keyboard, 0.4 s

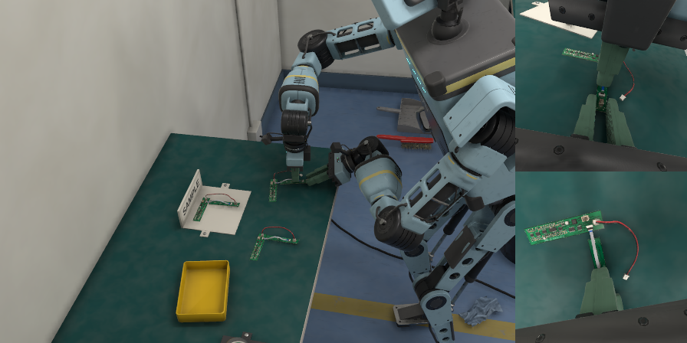R 8 1264 1407, -3 100 1, 6 -1 100, 0. L 54 1273 1404, -87 49 7, 8 1 100, 15. Base. Camera 1289, -6 66 75, 100 8 0

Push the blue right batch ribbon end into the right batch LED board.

R> f3 L> a1 w1 x15
